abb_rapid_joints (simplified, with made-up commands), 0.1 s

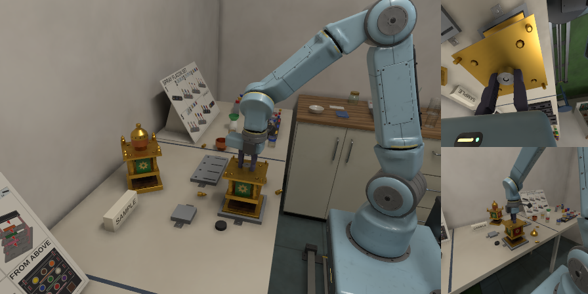R joints 30 14 34 124 -25 52 -82, 438 -3 152, 2 0 -100, -98 18 -2, 25. Torso joints 507. Base. Camera 347 724 590, 22 -86 -46, -96 -26 3
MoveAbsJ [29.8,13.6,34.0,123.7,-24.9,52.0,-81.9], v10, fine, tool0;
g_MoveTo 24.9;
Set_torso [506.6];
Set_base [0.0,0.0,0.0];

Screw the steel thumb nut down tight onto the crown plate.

MoveAbsJ [24.5,13.2,29.0,123.4,-23.7,52.1,-58.0], v300, fine, tool0;
g_MoveTo 14.7;
Set_base [0.0,0.2,0.0];
